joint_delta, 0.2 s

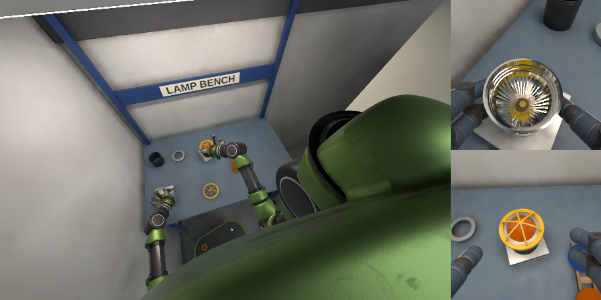R joints 6 -13 119 43 -66 71, 541 -200 233, 72 -9 -69, -13 -99 0, 92, tips 0 -55 145, 12 54 146, -12 54 146. L joints -7 -22 101 50 -34 57, 477 160 87, 74 16 -66, 19 -98 -2, 55, tips 0 34 145, 12 -41 146, -12 -35 146. Torso joints 781. Base. Camera 91 -34 953, 46 -26 -85, -49 -87 0

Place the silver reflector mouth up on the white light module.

R500500500500500500501t500500500i500500500m500500500 L491486510497509506505t500503500i500497500m500497500 B500500500
